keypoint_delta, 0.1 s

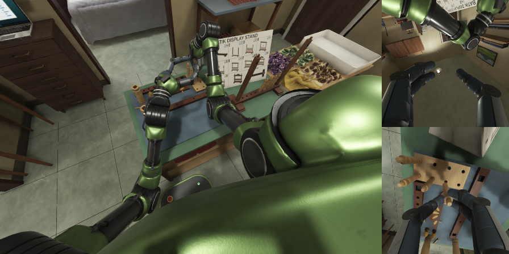R 27 518 703, -3 100 0, 70 2 -71, 5, tips 0 -9 144, 12 13 146, -12 14 146. L -1 311 443, 74 -23 63, -67 -27 69, 39, tips 0 29 145, 12 -28 146, -12 -27 146. Base. Head -26 61. Camera 673, 0 88 48, 100 0 0

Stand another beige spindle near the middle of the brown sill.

R551449492489497503478499508t500511495i500491497m500490496 L500500500498499503504501497t500500500i500500500m500500500 B500500500 E500500
